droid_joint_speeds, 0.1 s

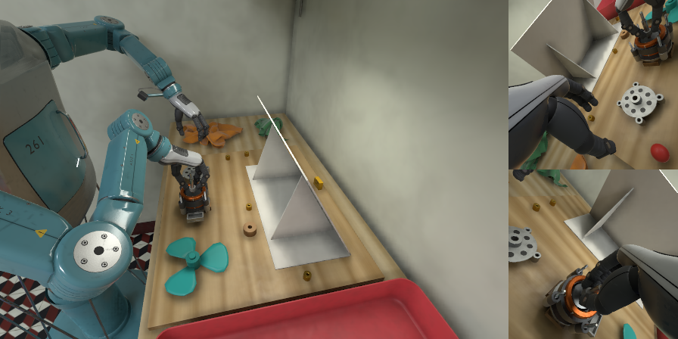R joints 56 15 -74 117 17 -100 72, 418 5 105, 0 0 -100, 99 14 0, 12, tips 15 31 124, 24 54 125, 7 62 126. L joints 101 73 -114 129 56 -42 37, 422 241 136, 0 0 -100, -84 55 0, 64, tips 15 -7 125, 23 -85 126, 6 -85 125. Torso joints 317. Base. Camera 482 -544 547, 16 79 -60, 98 -20 1

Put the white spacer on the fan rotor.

[0.07, 0.52, 0.36, 0.55, 0.38, -0.07, -0.24, 0.74, 0.000, -0.056, 0.000, 0.010, 0.120, 0.000, 0.000, 0.057, 0.000, -0.34, -0.61, 0.05, -0.11, -0.37, 0.09, 0.20, 0.53, 0.000, -0.018, 0.001, 0.000, 0.027, 0.001, 0.000, 0.016, 0.000, 0.000, 0.000, 0.000, 0.00]
